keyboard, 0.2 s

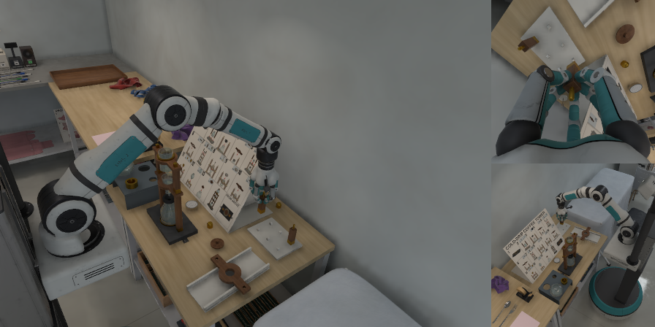R 115 796 1003, 1 100 0, -59 1 81, 16, tips 0 -18 146, 16 -4 146, 7 14 145, -7 14 145, -16 -4 146. Base. Camera 1012, 3 54 84, 100 -6 0

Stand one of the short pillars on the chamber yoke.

> a32 r21 w29 x15 middle 1 0 0 ring -1 0 1 little 0 0 -1
